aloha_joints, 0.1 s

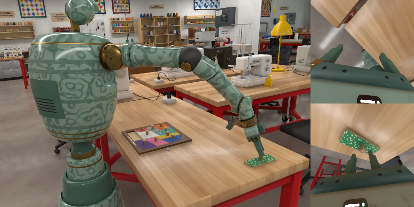R joints 7 93 -58 63 106 -31 -112, 219 -805 54, 6 -40 -91, 99 17 0, 36. L joints 47 -17 37 96 29 -158 26, 484 335 135, 1 0 -100, 0 -100 0, 110. Torso joints 349. Base. Camera -747 -898 547, 82 50 -29, 50 -86 -5
[0.819, -0.301, 0.654, 1.675, 0.502, -2.758, 0.449, 1.00, 0.121, 1.626, -1.014, 1.100, 1.848, -0.543, -1.953, 0.33, 0.349, 0.000, 0.000, 0.000]

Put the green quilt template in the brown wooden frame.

[0.819, -0.301, 0.655, 1.675, 0.502, -2.759, 0.449, 1.00, 0.133, 1.556, -0.995, 1.034, 1.813, -0.554, -1.961, 0.33, 0.349, 0.000, 0.000, 0.000]
